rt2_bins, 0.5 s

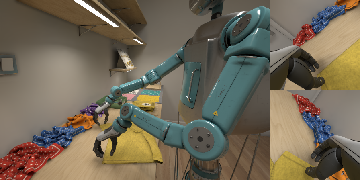R 598 -165 818, 0 0 -100, 91 43 0, 26, tips 15 27 124, 21 67 125, 4 67 125. L 486 119 818, 0 0 -100, -99 -11 0, 26, tips 15 -26 125, 21 -68 126, 4 -67 125. Base. Camera 331 623 1220, 6 -97 -22, -100 -7 1

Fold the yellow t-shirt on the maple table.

0 128 128 113 128 128 128 188 128 128 128 128 128 128 128 128 128 128 128 114 128 128 128 185 128 128 128 128 128 128 128 128 128 128 128 128
